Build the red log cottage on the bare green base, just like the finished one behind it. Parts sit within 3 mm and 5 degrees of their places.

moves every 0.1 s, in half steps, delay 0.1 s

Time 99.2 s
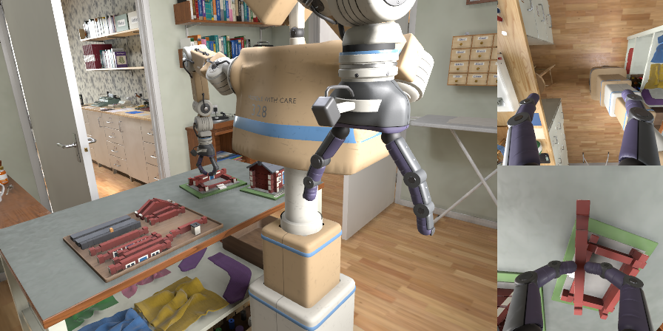C517 R451623612500600500421500562010t500487631i500513631e452498597 L536545346500600500428500570126t500575646i500426647e536472399

R535516551500540500500e619544539
R525520536500530500500e572548520
R513516518e536534509
R502508506502504499500e513516503
hold
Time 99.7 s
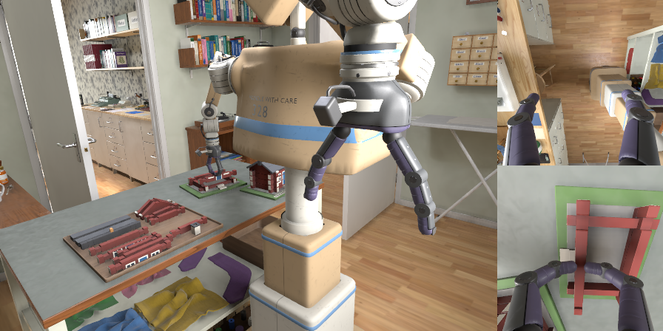C517 R457628622500600500439500580010t500487631i500513631e476507605 L536545347500600500428500570126t500575646i500426647e536472399

hold
hold
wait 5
R502498499
hold
hold
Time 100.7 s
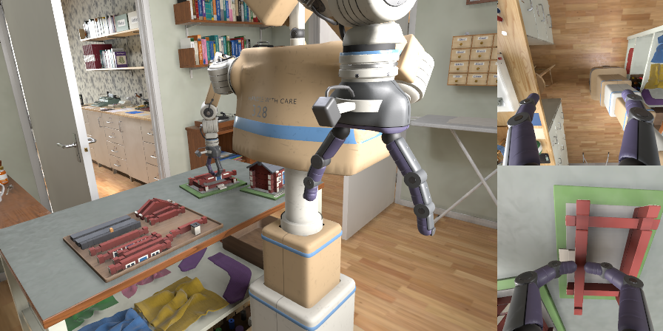C517 R456628622500600500440500580010t500487631i500513631e476507605 L536545346500600500428500570126t500575646i500426647e536472399

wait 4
R503500500
R503504500
R502510499498500501500e513518503
R502514499e521524503
R503512500e515522503
R503506500e508516501
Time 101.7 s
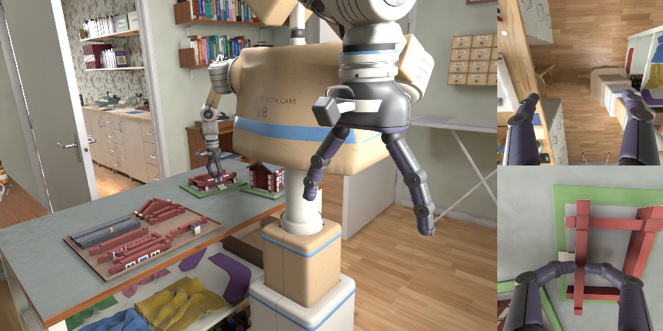C517 R456630622500600500440500580010t500487631i500513631e479511606 L536545346500600500428500570126t500575646i500426647e536472399

Re503506500
hold
hold
R503498500
Rt500507496i500488493
R503500500t500503499i500496498
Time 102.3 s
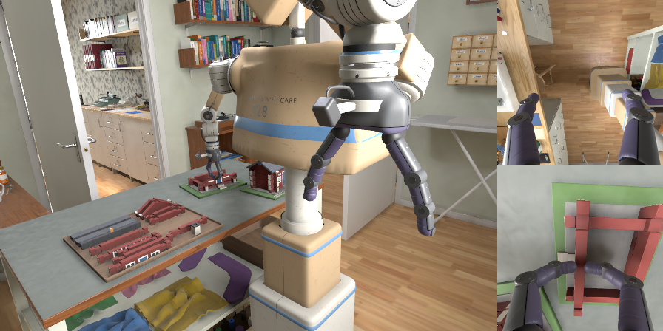C517 R456632622500600500440500580010t500487631i500513631e480513606 L536545346500600500428500570126t500575646i500426647e536472399

R503502500t500499500i500501500
R502502499t500497500i500503500
Rt500496500i500504500
R503498500i500503500
Rt500498499
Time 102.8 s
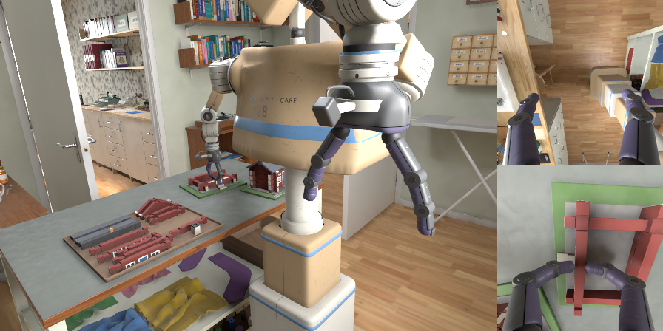C517 R456632621500600500440500580016t500484631i500516631e479513606 L536545346500600500428500570126t500575646i500426647e536472399

hold
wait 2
R502490499t500498500i500502500
R502482493500496500500
R500478479500480500500
R501478460500460500500
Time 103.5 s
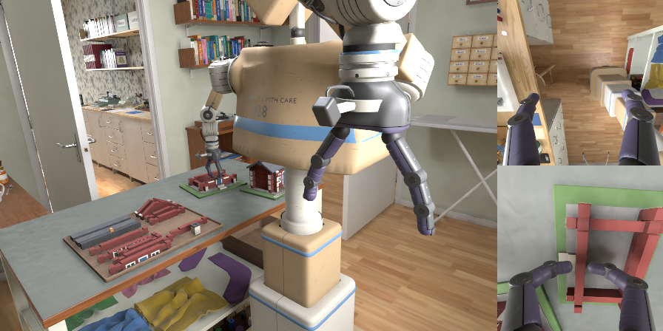C517 R456630621500600500438500578021t500481630i500518631e480512606 L536545347500600500428500570126t500575646i500426647e536472399

R495486439500438500500
R495496423500422500500
R493502414498414501500
R495502413498414501500
R495502413500412500500
